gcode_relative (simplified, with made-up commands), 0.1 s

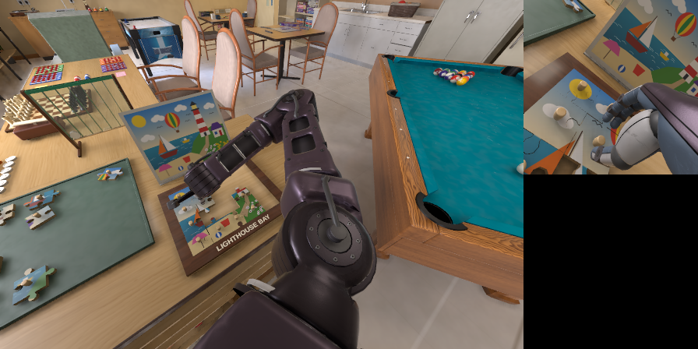R 423 -250 48, 5 2 -100, 89 -46 3, 31, tips 12 17 105, 19 61 106, 5 62 106, -8 34 54, -18 33 48. Base. Head -60 48. Camera 90 -71 510, 33 -58 -74, -87 -50 0

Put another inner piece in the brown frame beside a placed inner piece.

G91 G1 X-0.1 Y-0.1 Z8.3 A0.0 B0.0 C0.0 S31.6
